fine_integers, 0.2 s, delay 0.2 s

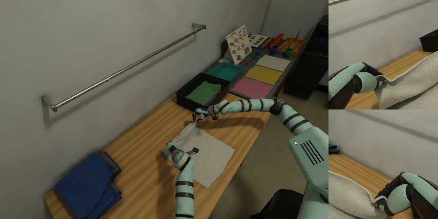R 759 -118 884, 24 44 -87, 96 0 27, 0, tips 11 30 103, 17 36 103, 4 38 104. L 736 109 879, 29 -44 -85, -95 -1 -32, 0, tips 17 -58 97, 17 -71 108, 3 -39 101. Base. Camera 378 482 1644, 54 -50 -68, -74 -67 -9
75925,-11759,88358,-19990,-21237,-7588,0,1055,3008,10341,1741,3583,10314,433,3841,10383,73554,10945,87927,20022,-21485,8254,0,1748,-5850,9680,1695,-7056,10770,342,-3873,10142,0,0,0

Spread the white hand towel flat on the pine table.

72482,-11724,85540,-20047,-20863,-6391,0,1635,5693,9013,1401,1959,9314,413,2998,9878,69596,10862,85004,20111,-21138,7039,0,1725,-6876,8936,1655,-6314,10807,385,-3575,10001,-1,1,0
